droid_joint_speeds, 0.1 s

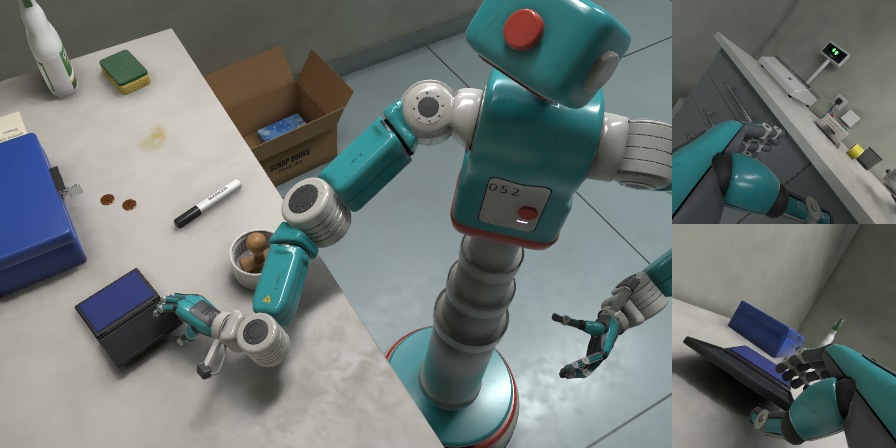R joints 59 41 -53 50 -14 -99 125, 389 -449 30, 15 -70 -70, -44 -68 58, 34, tips 10 9 82, 14 53 83, 3 53 83, -8 53 80, -18 55 72. L joints -30 56 -15 129 53 17 78, 261 104 37, 31 -94 10, -95 -30 11, 63, tips 10 8 81, 14 -69 82, 3 -70 83, -8 -70 80, -19 -69 68. Torso joints 360. Camera 749 -84 859, -58 -17 -79, -28 96 -1

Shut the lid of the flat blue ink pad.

[-0.08, 0.07, 0.03, 0.00, 0.02, 0.08, 0.05, 0.47, 0.000, 0.000, 0.000, 0.000, 0.000, 0.000, 0.000, 0.000, 0.000, 0.000, 0.000, 0.000, 0.000, 0.000, 0.000, 0.00, 0.00, 0.00, 0.00, 0.00, 0.00, 0.00, 0.00, 0.000, 0.000, 0.000, 0.000, 0.000, 0.000, 0.000, 0.000, 0.000, 0.000, 0.000, 0.000, 0.000, 0.000, 0.000, 0.000]
